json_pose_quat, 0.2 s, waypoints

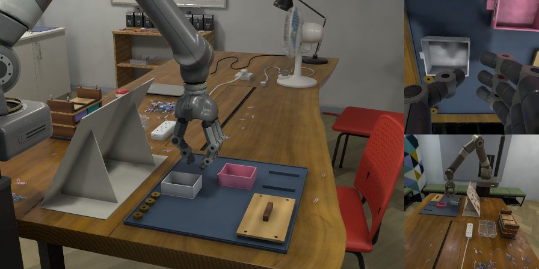R 312 -418 118, 0 -4 -100, 1 -100 4, 18, tips 0 -22 176, 30 20 178, 0 19 178, -30 19 178. Base. Camera -765 -787 609, 89 30 -35, 32 -95 0
{"arm": {"position": [0.312, -0.418, 0.118], "rotation": [0.021, 1.000, 0.005, -0.002], "gripper": 0.018, "thumb": [0.000, -0.022, 0.176], "index": [0.030, 0.020, 0.178], "middle": [0.000, 0.019, 0.178], "ring": [-0.030, 0.019, 0.178]}, "base": [0.000, 0.000, 0.000]}

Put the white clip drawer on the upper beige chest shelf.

{"arm": {"position": [0.314, -0.417, 0.097], "rotation": [0.025, 1.000, 0.005, 0.001], "thumb": [0.000, -0.023, 0.175], "middle": [0.000, 0.020, 0.178], "ring": [-0.030, 0.020, 0.179]}, "base": [0.000, 0.000, -0.001]}
